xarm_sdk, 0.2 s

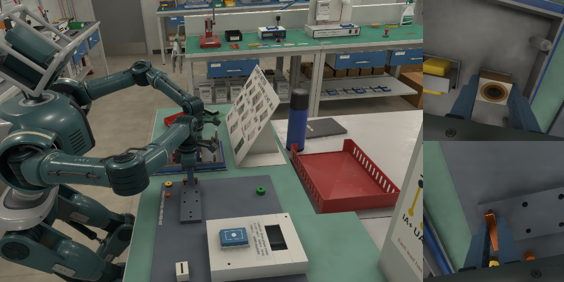R 476 -130 42, 0 0 -100, -11 -99 0, 11. L 519 22 35, 0 0 -100, -11 -99 0, 37. Base. Camera 420 -1019 710, 13 85 -51, 98 -18 -5
right.set_servo_cartesian([476.4, -130.4, 42.2, 179.9, 0.2, -6.4])
right.set_gripper_position(85)
left.set_servo_cartesian([519.3, 22.5, 34.6, 180.0, -0.1, -6.6])
left.set_gripper_position(286)
base.move(0.0, 0.0, 0.0)

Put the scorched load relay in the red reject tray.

right.set_servo_cartesian([476.4, -130.4, 41.2, 180.0, 0.1, -6.4])
right.set_gripper_position(193)
left.set_servo_cartesian([519.4, 22.5, 34.6, 180.0, -0.1, -6.5])
left.set_gripper_position(1)
base.move(-0.1, 0.0, 0.0)
